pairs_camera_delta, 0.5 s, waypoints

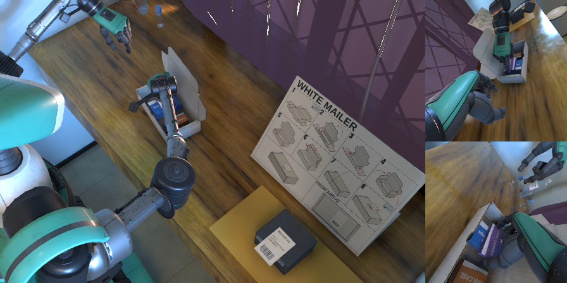R -157 -136 1447, 22 42 88, -51 -72 47, 49, tips 14 3 124, 15 90 126, 7 45 63, -10 43 56, -22 42 51. L -297 -302 1449, 12 60 79, -90 -27 34, 25, tips 15 -20 124, 15 -74 125, 6 -44 74, -10 -40 66, -22 -39 59. Base. Camera 1185, 0 -55 -84

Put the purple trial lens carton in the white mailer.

R: position x=+0 y=+2 z=+3 rotation rx=+0.1 ry=+0.1 rz=+0.0 grip=+7 thumb thumb_x=+0 thumb_y=-6 thumb_z=+0 index index_x=+0 index_y=+6 index_z=+0 middle middle_x=+0 middle_y=+0 middle_z=+1 ring ring_x=+0 ring_y=-1 ring_z=+0 little little_x=+1 little_y=-1 little_z=+1 | L: position x=+0 y=+0 z=-1 rotation rx=+0.2 ry=+0.4 rz=+0.7 grip=-1 thumb thumb_x=+0 thumb_y=+0 thumb_z=+0 index index_x=+0 index_y=+1 index_z=+0 middle middle_x=+0 middle_y=+0 middle_z=+0 ring ring_x=+0 ring_y=+0 ring_z=+0 little little_x=+0 little_y=+0 little_z=+0 | base forward=+0 left=+0 turn_left=+0.0
